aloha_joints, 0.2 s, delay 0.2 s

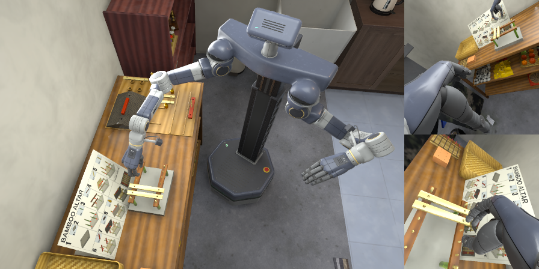R joints 38 77 -71 63 65 -64 8, 673 -239 224, 0 0 -100, 97 24 0, 26, tips 15 27 124, 24 67 125, 6 68 125, -10 41 61, -21 39 55. L joints 100 70 -38 101 113 -104 -31, 312 409 395, 19 -15 -97, -77 60 -24, 96, tips 15 12 123, 21 -106 124, 4 -106 125, -13 -107 122, -28 -104 102. Torso joints 623. Base. Camera 923 311 1374, -42 -32 -85, -60 80 0
[1.752, 1.229, -0.661, 1.759, 1.980, -1.810, -0.547, 1.00, 0.015, 0.012, 0.123, 0.021, -0.106, 0.124, 0.004, -0.106, 0.125, -0.013, -0.107, 0.122, -0.028, -0.104, 0.102, 0.667, 1.343, -1.236, 1.107, 1.129, -1.117, 0.131, 0.27, 0.015, 0.027, 0.124, 0.024, 0.067, 0.125, 0.006, 0.068, 0.125, -0.010, 0.041, 0.061, -0.021, 0.039, 0.055, 0.623, 0.000, 0.000, 0.000]

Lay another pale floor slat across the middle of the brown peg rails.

[1.751, 1.227, -0.663, 1.760, 1.977, -1.808, -0.548, 1.00, 0.015, 0.012, 0.123, 0.021, -0.106, 0.124, 0.004, -0.106, 0.125, -0.013, -0.107, 0.122, -0.028, -0.104, 0.102, 0.930, 1.324, -1.272, 1.420, 0.985, -1.251, 0.479, 0.27, 0.015, 0.027, 0.124, 0.024, 0.067, 0.125, 0.006, 0.067, 0.125, -0.010, 0.040, 0.065, -0.021, 0.040, 0.058, 0.624, 0.000, 0.000, 0.000]
